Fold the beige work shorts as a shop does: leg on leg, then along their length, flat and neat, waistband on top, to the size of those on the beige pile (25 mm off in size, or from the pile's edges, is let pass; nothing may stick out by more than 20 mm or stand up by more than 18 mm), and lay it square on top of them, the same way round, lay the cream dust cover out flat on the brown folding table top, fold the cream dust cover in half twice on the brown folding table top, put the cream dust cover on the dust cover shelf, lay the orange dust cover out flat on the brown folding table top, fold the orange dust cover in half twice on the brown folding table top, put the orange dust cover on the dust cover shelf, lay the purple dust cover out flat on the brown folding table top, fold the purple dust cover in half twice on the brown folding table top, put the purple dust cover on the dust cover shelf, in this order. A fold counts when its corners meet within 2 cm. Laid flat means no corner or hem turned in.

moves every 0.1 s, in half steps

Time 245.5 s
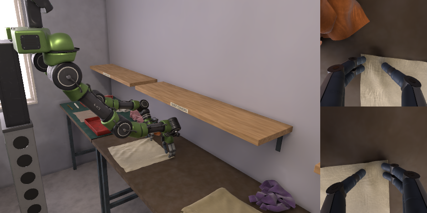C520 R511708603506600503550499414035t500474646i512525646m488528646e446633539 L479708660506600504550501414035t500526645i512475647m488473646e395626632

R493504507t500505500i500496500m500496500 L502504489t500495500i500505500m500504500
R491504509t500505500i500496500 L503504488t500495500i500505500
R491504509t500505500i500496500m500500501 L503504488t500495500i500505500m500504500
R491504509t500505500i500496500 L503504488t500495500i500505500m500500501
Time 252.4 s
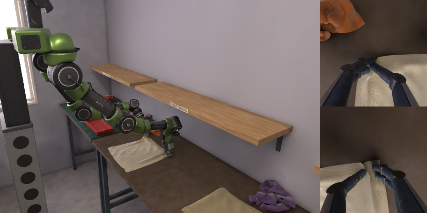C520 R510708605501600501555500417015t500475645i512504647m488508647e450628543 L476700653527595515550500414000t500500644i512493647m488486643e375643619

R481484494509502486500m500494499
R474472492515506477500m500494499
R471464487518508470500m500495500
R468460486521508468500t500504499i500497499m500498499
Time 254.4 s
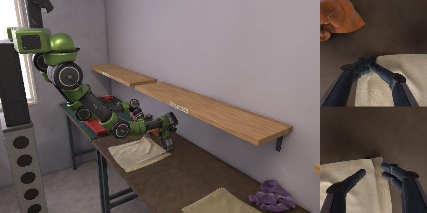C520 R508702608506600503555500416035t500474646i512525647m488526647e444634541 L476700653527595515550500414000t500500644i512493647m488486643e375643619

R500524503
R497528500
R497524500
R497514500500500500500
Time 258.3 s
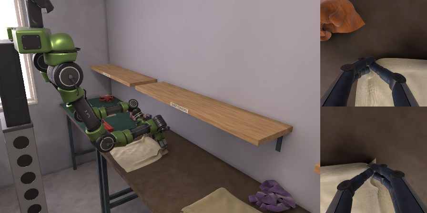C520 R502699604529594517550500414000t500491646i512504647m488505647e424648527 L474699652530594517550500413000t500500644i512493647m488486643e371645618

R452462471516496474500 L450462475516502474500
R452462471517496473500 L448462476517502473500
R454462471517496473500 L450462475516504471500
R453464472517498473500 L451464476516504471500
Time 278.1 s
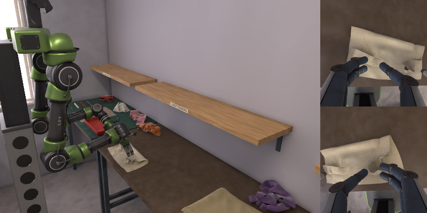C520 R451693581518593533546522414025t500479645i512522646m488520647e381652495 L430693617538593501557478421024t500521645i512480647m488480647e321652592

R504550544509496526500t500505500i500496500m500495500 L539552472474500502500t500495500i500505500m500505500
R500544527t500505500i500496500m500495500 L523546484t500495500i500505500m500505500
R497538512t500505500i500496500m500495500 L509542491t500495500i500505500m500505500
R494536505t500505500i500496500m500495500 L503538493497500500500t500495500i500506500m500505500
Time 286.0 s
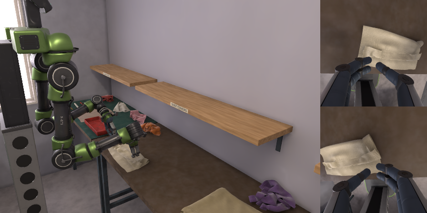C520 R461685562502596527545523414022t500480646i512518647m488518647e387653504 L421685625526596490559476423019t500519646i512483647m488483647e327653592

R540528528462498515500t500484500i500516500m500517500 L524528537502502540500t500518500i500482500m500482500
R540528528462498515500 L523530535501502542500i500490500m500490500
R539528526462496515500 L520530535503504542500t500505500
R539528526462496515500 L520528535503504542500
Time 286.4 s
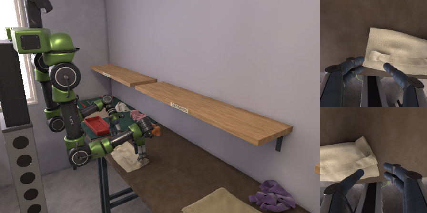C520 R467690566493600507545509411044t500469646i512530647m488530647e401654509 L424690631504600491562490422044t500531645i512470647m488470646e339654601

R540528528462496515500 L523528535502504540500
R540528528462496515500 L525528534501504542500
R540528528462498515500 L525530534501502542500
R537530527463498514500 L523530535502502540500
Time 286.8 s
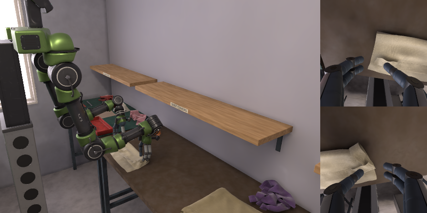C520 R474695570484598486546495412045t500469646i512530647m488530647e415651518 L428695636481598491561505421045t500531646i512470647m488470646e353652610

R529530523473498510500 L517532527502502530500
R517534513 L510534517
R506536505 L505536506
R503538500 L501538502
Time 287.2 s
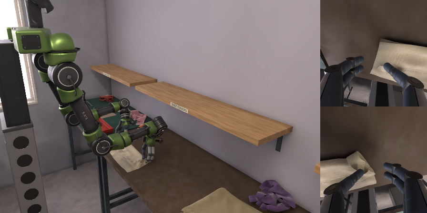C520 R477700572480595476547488413045t500469646i512530647m488530647e423649523 L430701639470595492560512421045t500531646i512470647m488470646e361650614

R502540499500500500500 L500538500
R502540499 L500538500500500500500
R494532495 L494530495
R483518487 L485518489
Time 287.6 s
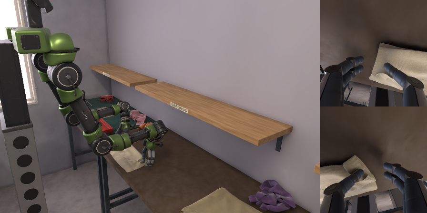C520 R477706572480595476548488413045t500469646i512530647m488530647e423649524 L430706639470595492559512421045t500531646i512470647m488470646e361649614

R472508481 L472508481
R468500476 L466500477
R465498476 L464498474
R465498476 L465498476
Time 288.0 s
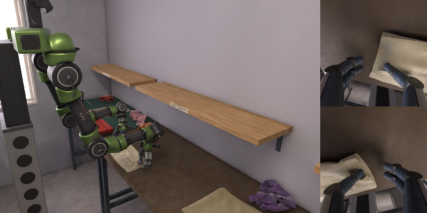C520 R472707568481595476547488413045t500469646i512530647m488530647e419650521 L425707636470595492560512421045t500531646i512470647m488470646e356651611

R465500476 L465500476
R467498475 L468500476
R467498475 L467500475
R467498475 L465498476
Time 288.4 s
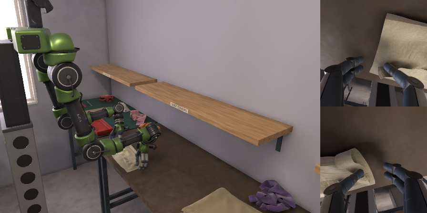C520 R467707565480595476547488413045t500469646i512530647m488530647e413652517 L420707632470595492559512420045t500531646i512470647m488470646e351652608

R464498474503498493500 L465498476504502495500
R463498473507498485500 L465498476509502489500
R463498473510498480500 L466498477514502482500
R462498471512496476500 L465498479516502478500
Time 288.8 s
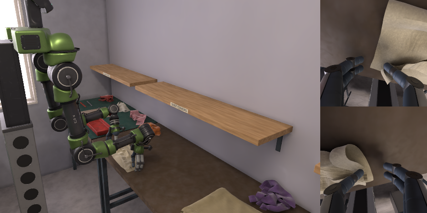C520 R462706561488597480547488413045t500469646i512530647m488530647e405653512 L415707629476597497559512420045t500531646i512470647m488470646e343654603

R463498470512496476500 L463498480516504478500
R463498470512496476500 L463498480516504478500
R464500471512496476500 L465498479516504478500
R463500473514496475500 L466500480518504477500
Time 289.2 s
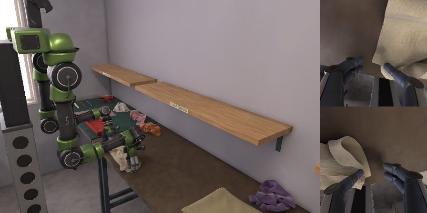C520 R457707557501599486548487413045t500469646i512530647m488530647e393654505 L410707626488599506559512420045t500531646i512470647m488470646e331654597

R463500473514496475500 L466500480518504477500
R463498473514496475500 L466498480516502478500
R472484481 L478486484513502483500
R481468494506498488500 L495470489
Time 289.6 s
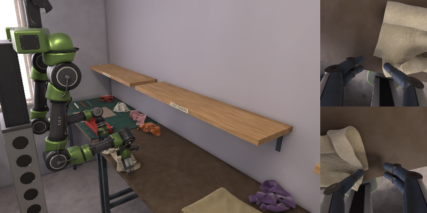C520 R452705553513599493548488413045t500469646i512530647m488530647e380652497 L405706623499599515559512421045t500531646i512470647m488470646e319652591

R491454509 L510456493
R495450516 L519450496
R502446523508500494500 L524444500503500490500
R510442527516498488500 L527440503505502479500
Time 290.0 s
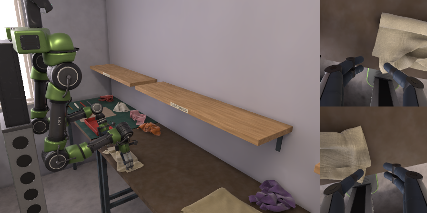C520 R451698556516599495548488413045t500469646i512530647m488530647e380652496 L409698623502599516560512421045t500531646i512470647m488470646e319652591

R513438532524496482500 L527438507508502470500
R516436533529494479500 L527436510509504464500
R516436535531494478500 L527436510509504464500
R517438537530494476500 L529438509509504464500
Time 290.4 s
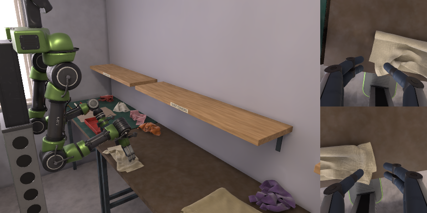C520 R454688562526596511549496413045t500469646i512530647m488530647e378651495 L413688625521596520560504420045t500531646i512470647m488470646e317651589

R514452529521496482500 L525452507507502473500
R507470517515498489500
R503486508 L507486503
hold
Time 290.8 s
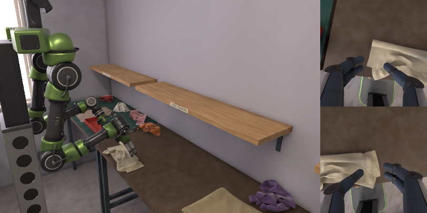C520 R456683565532593519550500414045t500469646i512530647m488530647e376651494 L416683625530593522559500419045t500531646i512470647m488470646e315651588

L500498500500500497500
L499498498
hold
Rt500503500i500497500m500497500 L499500498t500497500i500502500m500502500
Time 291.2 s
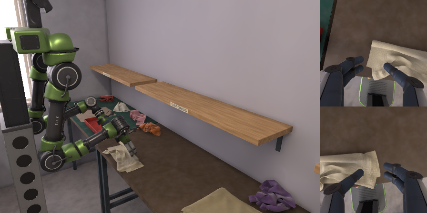C520 R456683565532593519550500414045t500469646i512530647m488530647e376651494 L416683625530593522559500419044t500531646i512470647m488470646e314651588

R505516504502500506500t500506500i500495500m500495500 L505516504493500500500t500495500i500505500m500505500
R513536508505500514500i500495500m500495500 L513538508484502502500t500495500
R521554512507500520500t500506500i500495500m500495500 L520556510477502502500t500495500i500505500m500505500
R525564514508500524500t500506500i500495500m500495500 L524564512474502502500t500495500i500505500m500505500
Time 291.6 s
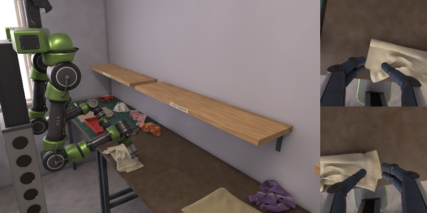C520 R458689566526594521550506414032t500476646i512524647m488525647e378651496 L418689626530594514559494419033t500525645i512475646m488475646e318651588

R526566516509500526500t500506500i500495500m500495500 L524568512474502502500t500495500i500505500m500505500
R523566515509500526500t500506500i500495500m500495500 L524566512474502502500t500495500i500505500m500505500
R518558511507500520500t500506500i500495500m500495500 L520558510480502502500t500495500i500505500m500505500
R510548507t500506500i500495500m500495500 L512548506t500495500i500505500m500505500
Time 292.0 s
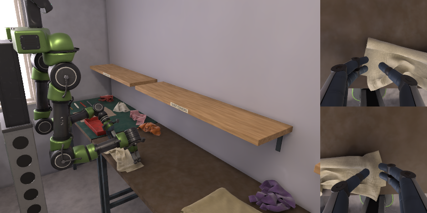C520 R461699569513596525549516414019t500483646i512519647m488519647e385653501 L422699628529596502558484420021t500519645i512481646m488481646e325653591

R504540502t500506500i500495500m500495500 L505540504t500495500i500505500m500505500
R501536502501500502500t500506500i500495500m500495500 L501536502t500495500i500505500m500505500
R500534500t500506500i500495500m500495500 L500534503t500495500i500505500m500505500
R501534502t500506500i500495500m500495500 L501532502t500495500i500505500m500505500
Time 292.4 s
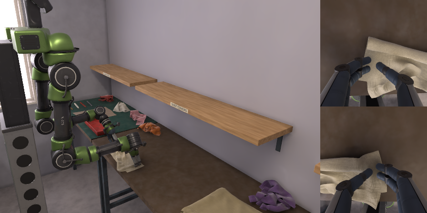C520 R462705569512596526549517414006t500490646i512513647m488513647e386653502 L423705628528596500558483420009t500513645i512487647m488487647e326653592

R505524504t500506500i500495500m500494500 L506526505t500495500i500505500m500505500
R512514506t500506500i500495500m500494500 L511514509t500495500i500505500m500505500
R516504508t500506500i500495500m500494500 L515506514t500495500i500505500m500505500
R519502509i500495500m500495500 L516504515t500495500i500505500m500503501
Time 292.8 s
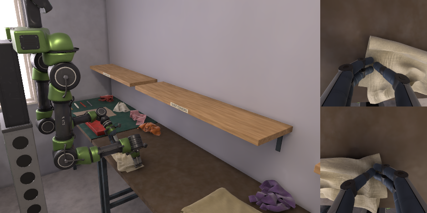C520 R464707570512596526549517414000t500496646i512507647m488506647e388653503 L424707630528596500558483420000t500507646i512492647m488495645e328653593

R521502509i500494500m500495500 L517502517t500495500i500505500m500503501
R521502509i500494500m500495500 L519502519t500495500i500505500m500502501
R521500509t500505497i500497498m500498499 L519500519i500506500m500503501
R523500511t500515492i500490495m500491496 L520500518t500496498i500503499m500500501
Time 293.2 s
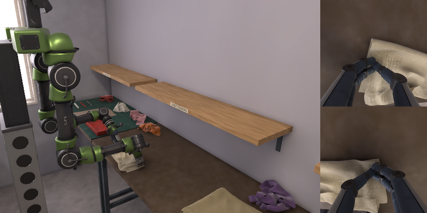C520 R467707571512596526549517414000t500496647i512504647m488504647e391654504 L427707633528596500558483420000t500506647i512496648m488498646e331654596

R523500511t500523486i500484491m500485492 L520500518t500486493i500510495m500507497
R521500509t500525484i500481490m500481490 L520502518t500477487i500517491m500514493
R521500509 L519502519t500474484i500520489m500517491
R520500510t500522486 L517500517m500517491
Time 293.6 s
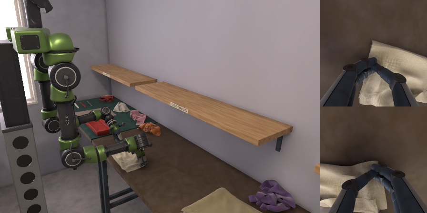C520 R471707573512596526549517414000t500500644i512503646m488502646e395654506 L431708636528596500558483420000t500501645i512499646m488499645e335654598

R515500507 L514500512i500518490
hold
hold
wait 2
R500494500 L498496501
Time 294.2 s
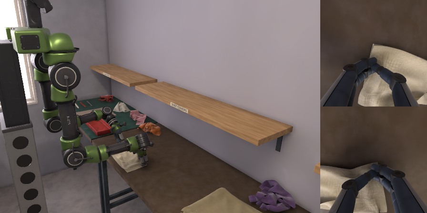C520 R472707574512596526549517414000t500500644i512503646m488502646e397654507 L432708637528596500558483420000t500501645i512499646m488499645e337654600

R498472501t500515490i500488493m500489493 L498472501t500484490i500512493m500510494
R496448498500500497500t500492499i500508499m500509499 L493446497502500499500t500506498i500491499m500490500
R476428480501500487500t500470502i500528501m500528501 L471426487511500495500t500530501i500473501m500473502
R453422460500500476500t500465502i500533501m500532501 L443420472522498489500t500536501i500469501m500467501
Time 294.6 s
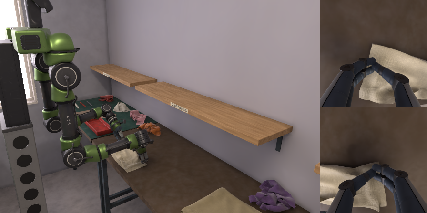C520 R472701574513596526549516414002t500491644i512510646m488510645e395654506 L431702637529596501558484420001t500509644i512491646m488491646e335654599

R436420445500500466500i500527501 L421420463531496485500m500473501
R428420438499502461500t500484500i500515500m500515500 L409420457535496484500t500515500i500483500m500484500
R427422437499502458500 L409420457538496485500
R433426442499502461500 L415424461537496486500
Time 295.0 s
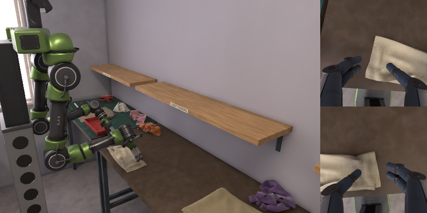C520 R462689565532591525550506414058t500462646i512537647m488536647e377651497 L419689631536591519558493419058t500538646i512464647m488464647e318651587

R454446457499502471500 L438444473526498488500
R474468474 L464466484
R490486490500500493500
hold
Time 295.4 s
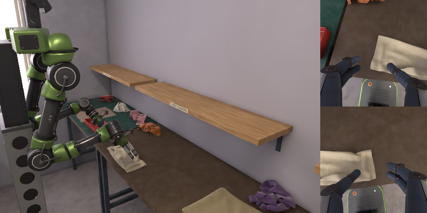C520 R456682559543587525550500414060t500461646i512538647m488538647e366647491 L411682628541587529559500419060t500539646i512462647m488463647e306647580

R500500500
hold
R495502504t500496500i500504500m500504500 L500502500t500496500i500504500m500504500
R478506528493500500500t500492500i500508500m500508500 L504510502490500500500t500495500i500505500m500505500
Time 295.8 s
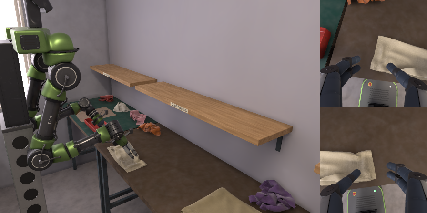C520 R456682559543587525550500414061t500460646i512539647m488538647e366647491 L411682628541587529559500419059t500539646i512463647m488463647e306647580

R462514557484500499500 L509522506480502500500t500495500i500505500m500505500
R447518580479500498500 L511530509472504498500t500495500i500505500m500505500
R443520591476500498500 L514536512466504497500t500495500i500506500m500506500
R438520595476498498500 L514536512466504497500t500495500i500506500m500506500
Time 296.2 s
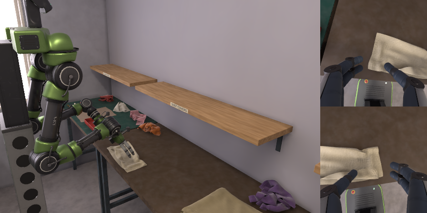C520 R450685569544588516550491414075t500454646i512545647m488545647e375648485 L413686629541589518558489419046t500532646i512469647m488469647e312649580

R437518597476498495500 L514538512465504496500t500494500i500506500m500506500
R434520597476498495500 L513536511465506496500t500494500i500506500m500506500
R434520597478500496500 L513536511465506496500t500494500i500506500m500506500
R433520595476500498500 L513536511466506497500t500494500i500506500m500506500
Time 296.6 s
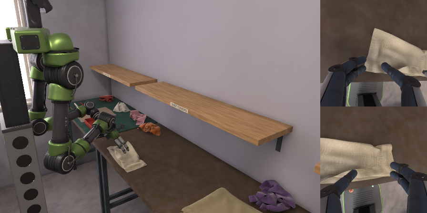C520 R440688584546589504550478416075t500453646i512546647m488545647e389652490 L415692630543590499555473421032t500525646i512476647m488477647e320651583

R434518593476500498500 L513536511466504497500t500494500i500506500m500506500
R434518593476498498500 L513536511466504497500t500494500i500506500m500506500
R437520590476498498500 L511536509466504497500t500494500i500506500m500506500
R452524567 L506534505476504498500t500494500i500506500m500506500
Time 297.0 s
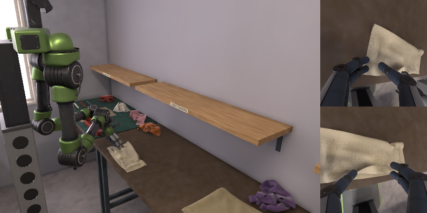C520 R431692599548588492550466420075t500453646i512546647m488545647e397654506 L417698631544588482553458426018t500518646i512483647m488483647e327653589

R472530540490500500500 L504530502t500494500i500506500m500506500
R488534514 L502528499t500494500i500506500m500506500
R495536504 L502526496t500494500i500506500m500506500
R497536500 L502526496t500494500i500506500m500506500
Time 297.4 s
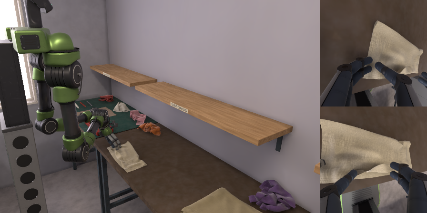C520 R427697604548587488550462422075t500453646i512546647m488545647e398654512 L418703632545586476552453428004t500511646i512490647m488490647e329653591

R498536501 L502526499i500504499m500503499
R498536501 L503528500t500493497i500506497m500506497
R497534500 L503526500t500486492i500512494m500512494
R502524489 L502518499t500479488i500517492m500517492
